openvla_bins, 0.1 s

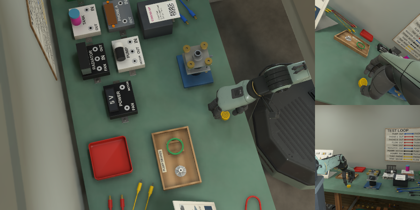R 240 27 1644, -1 35 94, -100 5 -3, 37, tips 19 28 148, 31 84 150, 8 84 150, -13 48 79. Base. Camera 1591, 1 -35 -94

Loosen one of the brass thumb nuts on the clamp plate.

126 117 119 128 133 142 61 128 135 126 128 124 127 128 125 127 128 129 126 128 128 128
